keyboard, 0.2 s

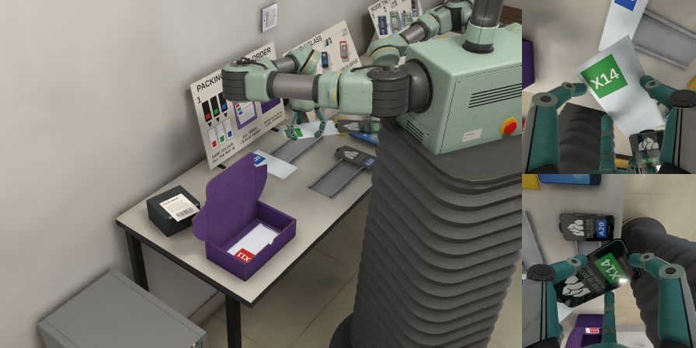R 360 941 1534, 1 100 0, 40 -1 -92, 72, tips 0 -44 146, 37 19 147, -41 24 147. L 131 943 1497, 1 100 0, -20 0 98, 79, tips 0 57 147, 35 -25 146, -34 -25 146. Base. Camera 1134, 0 60 80, 100 0 0

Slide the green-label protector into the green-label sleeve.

R> a5 s1 x14 L> x15
